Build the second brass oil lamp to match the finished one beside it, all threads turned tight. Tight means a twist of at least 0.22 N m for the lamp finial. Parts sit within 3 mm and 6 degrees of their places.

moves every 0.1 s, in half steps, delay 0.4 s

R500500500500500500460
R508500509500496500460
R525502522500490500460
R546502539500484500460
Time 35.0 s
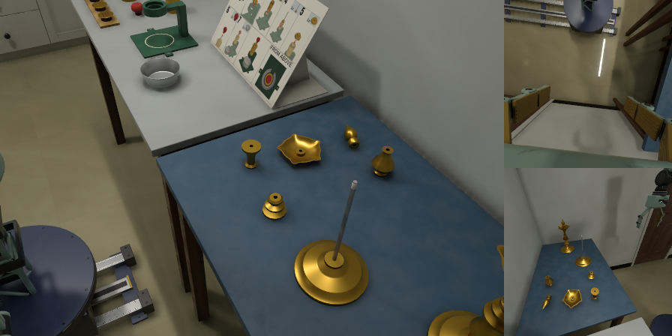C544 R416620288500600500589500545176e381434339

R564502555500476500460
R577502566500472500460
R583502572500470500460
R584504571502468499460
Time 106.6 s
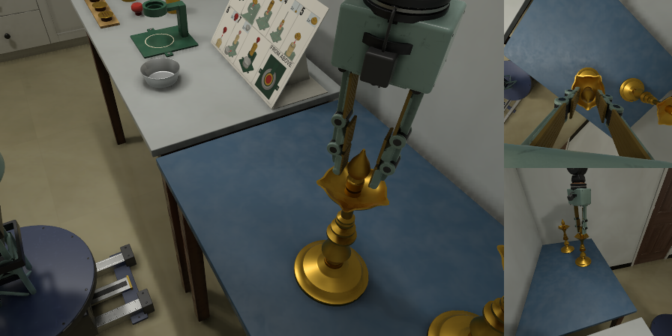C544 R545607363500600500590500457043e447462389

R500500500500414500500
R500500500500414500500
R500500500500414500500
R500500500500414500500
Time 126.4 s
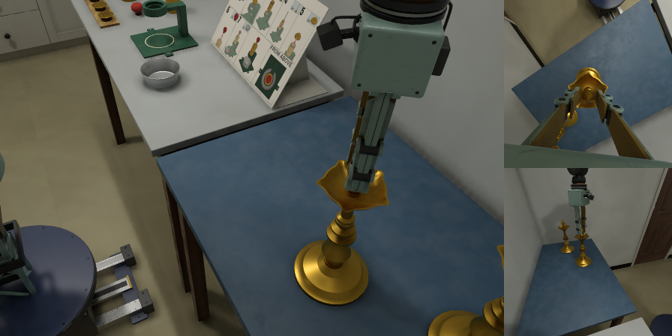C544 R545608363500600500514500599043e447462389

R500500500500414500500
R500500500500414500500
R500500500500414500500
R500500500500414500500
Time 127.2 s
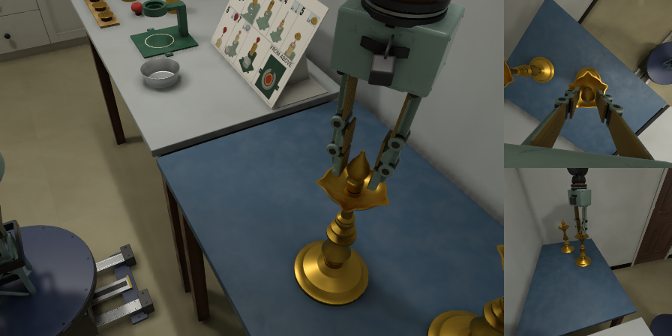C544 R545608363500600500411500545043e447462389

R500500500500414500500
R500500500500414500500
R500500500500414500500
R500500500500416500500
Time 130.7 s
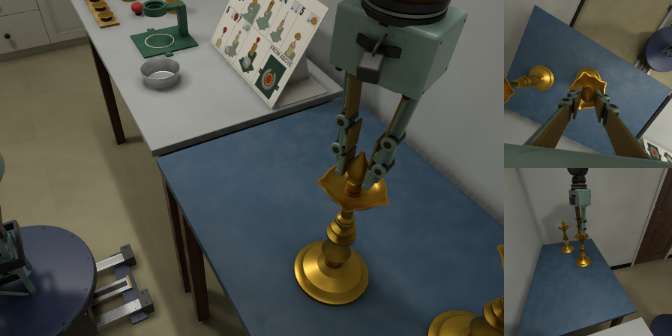C544 R545608363500600500429500571031e447462389

R502500499500586500500
R502500499500584500500
R502500499500586500500
R502500499500586500500
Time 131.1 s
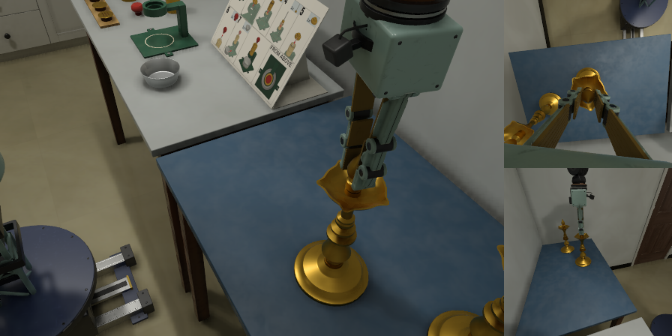C544 R545608363500600500485500599031e447462389

R502500499500586500500
R502500499500586500500
R502500499500586500500
R502500499500586500500
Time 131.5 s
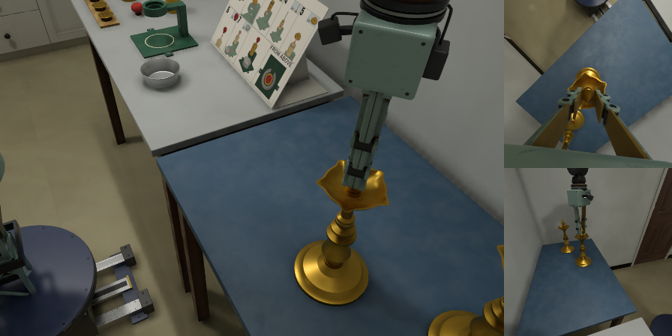C544 R545608363500600500545500589031e447462389

R502500499500584500500
R501500497500586500500
R501500497500586500500
R501500497500586500500
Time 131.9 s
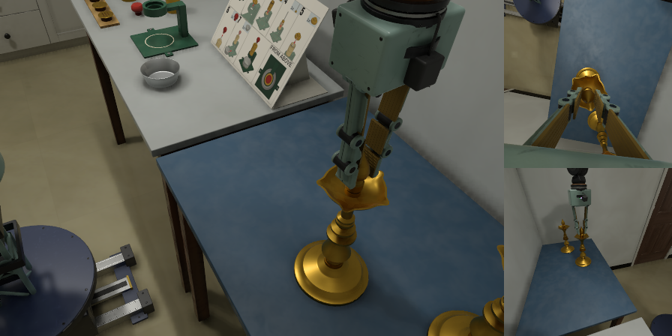C544 R545608363500600500589500546031e447462389

R499500498500586500500
R499500498500586500500
R499500498500586500500
R499500498500586500500
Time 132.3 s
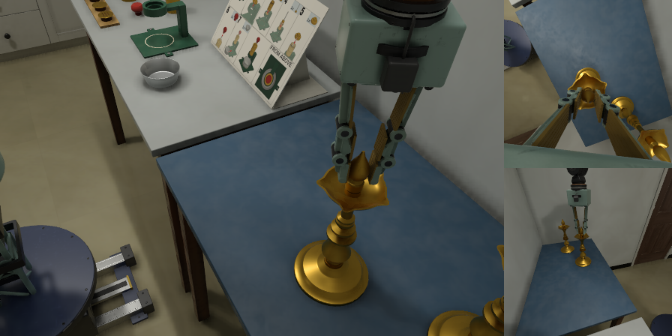C544 R545608363500600500599500486031e447462389

R499500498500586500500
R499500498500586500500
R499500498500584500500
R499500498500586500500
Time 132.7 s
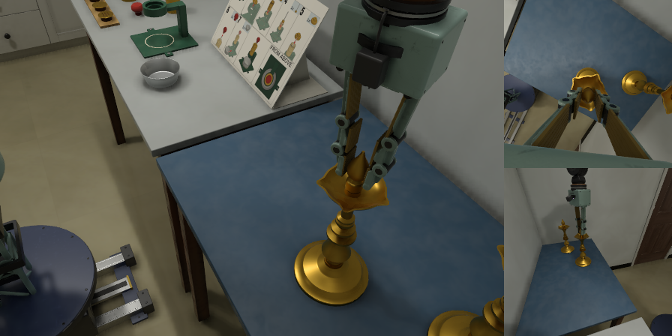C544 R545608363500600500572500430031e447462389

R499500498500568500511
R499500498500534500500
R499500498500508500500
hold
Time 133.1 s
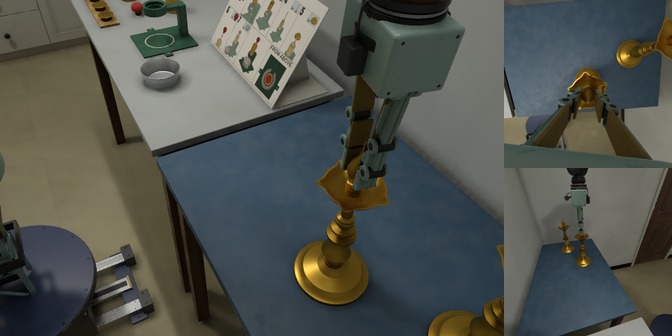C544 R545608363500600500518500402031e447462389

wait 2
R501500502500466500500
R501500502500430500500
R500500500500414500500
R498500501500414500500
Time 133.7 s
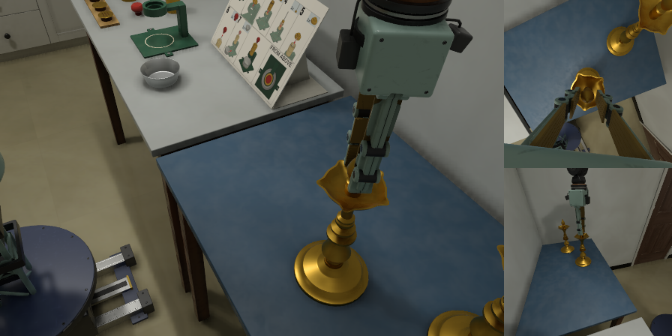C544 R545608363500600500495500400043e447462389

R500500500500414500500
R500500500500414500500
R500500500500414500500
R500500500500414500500
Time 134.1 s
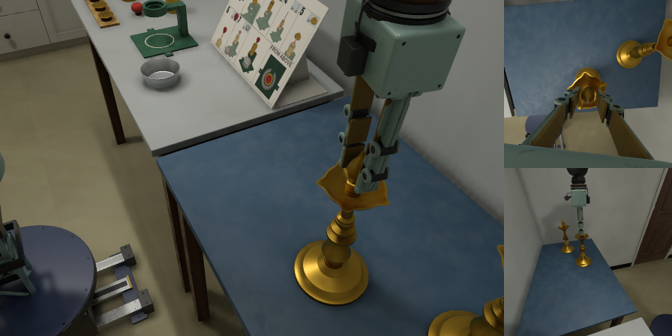C544 R545608363500600500534500406043e447462389

R500498500500414500500
R500500500500414500500
R500500500500414500500
R500500500500414500500
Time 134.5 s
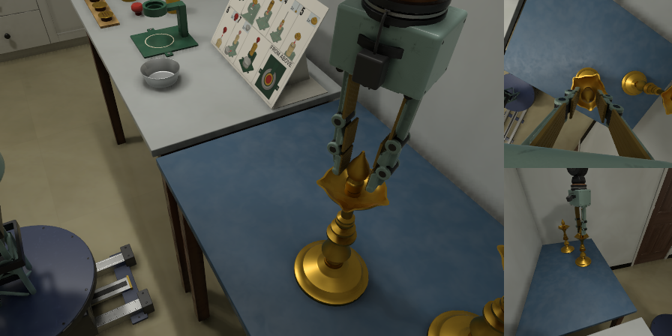C544 R545608363500600500582500443043e447462389

R500500500500414500500
R500500500500414500500
R500500500500414500500
R500500500500414500500
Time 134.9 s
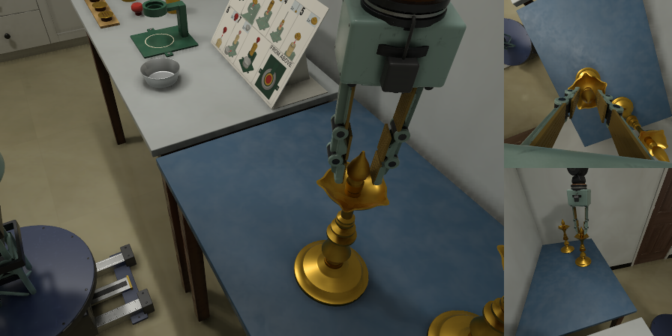C544 R545608363500600500600500503043e447462389

R500500500500414500500
R500498500500416500500
R500500500500416500500
R500500500500414500500
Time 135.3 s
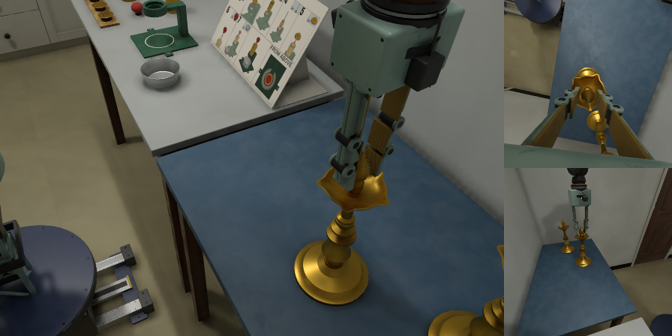C544 R545608363500600500580500561043e447462389

R500500500500414500500
R500500500500414500500
R500500500500416500500
R500500500500414500500
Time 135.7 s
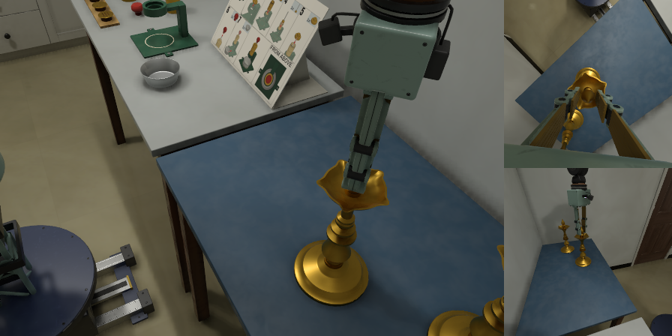C544 R545608363500600500529500596043e447462389

R500500500500414500500
R500500500500414500500
R500500500500414500500
R500500500500414500500
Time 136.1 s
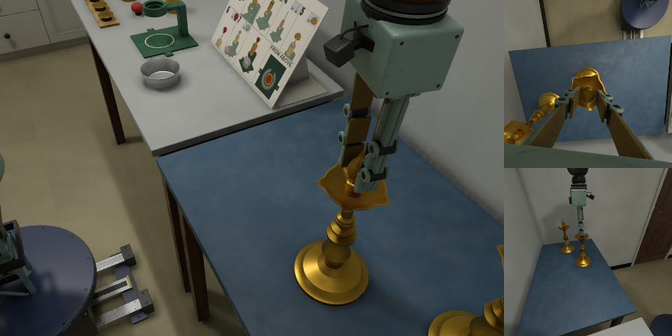C544 R545608363500600500468500595043e447462389

R500500500499414498500
R500500500500416500500
R500500500500416500500
R502500499500414500500
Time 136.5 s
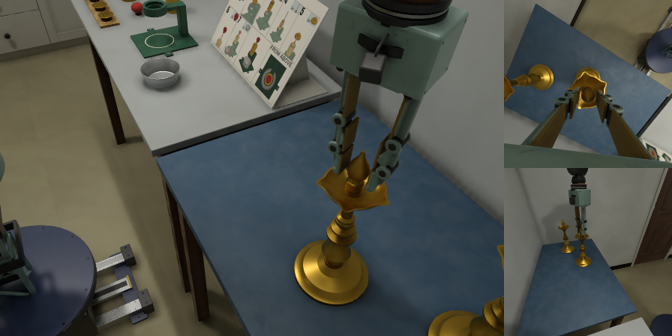C544 R545608363500600500418500558043e447462389

R500500500500414500500
R500498500500414500500
R498500501500414500500
R498500501500414500500
